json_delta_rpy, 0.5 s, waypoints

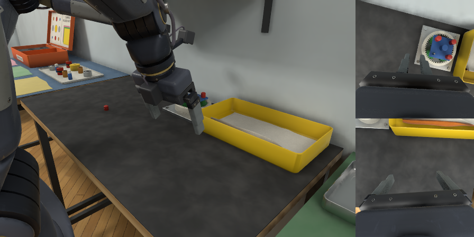R 402 -165 921, 38 4 -93, 9 -100 0, 110. L 596 80 909, 43 3 -90, 9 -100 1, 26. Base. Camera 60 -515 1144, 64 65 -41, 71 -71 -1

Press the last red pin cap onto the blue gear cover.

{"right": {"position": {"x": 0.1, "y": 0.1, "z": 0.1}}, "left": {"position": {"x": -142.3, "y": 127.5, "z": -31.4}, "rotation": {"roll": 0.1, "pitch": 0.2, "yaw": -4.8}}}
